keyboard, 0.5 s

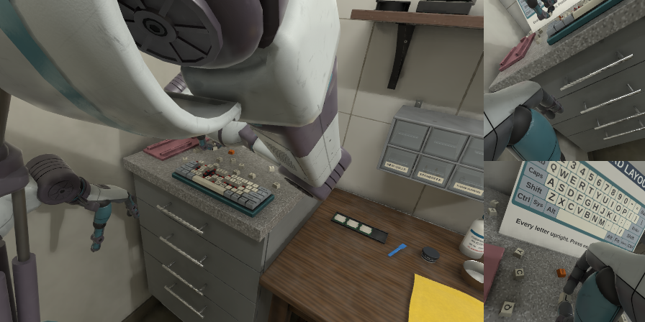R -66 426 882, 0 100 0, 87 0 50, 3, tips 24 40 133, 27 74 135, 9 54 90. L -314 551 603, -1 100 2, -36 2 -93, 119, tips 22 14 152, 30 -130 154, 6 -130 154. Base. Camera 1332, 3 47 88, 100 -7 0

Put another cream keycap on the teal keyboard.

R> d45 r8 s120 q11 x1
